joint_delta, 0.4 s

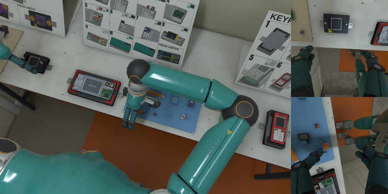R joints 114 53 -75 115 115 -88 -87, 349 -59 906, -31 1 -95, -94 9 31, 83, tips 0 -50 145, 12 50 146, -12 50 146. L joints 56 118 -20 118 -62 87 -58, 380 393 990, 1 -1 -100, 0 -100 1, 126, tips 0 75 145, 12 -74 147, -12 -74 147. Torso joints 392. Base. Camera 134 -175 1794, 31 10 -94, 29 -96 -1

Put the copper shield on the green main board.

R502506491526437517518467t500516487i500480484m500480484 B500500500
